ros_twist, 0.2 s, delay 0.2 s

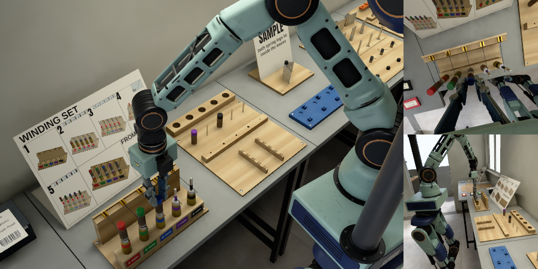R 320 396 176, 0 0 -100, 18 -98 0, 21. Base. Camera -303 677 1049, 60 -39 -70, -54 -84 1

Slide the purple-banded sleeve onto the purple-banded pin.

twist: {linear: {x: 0.000, y: 0.000, z: 0.009}, angular: {x: 0.00, y: 0.00, z: 0.00}}
gripper: {position: 0.036}
cmd_vel: {linear: {x: 0.000, y: 0.000}, angular: {z: 0.00}}
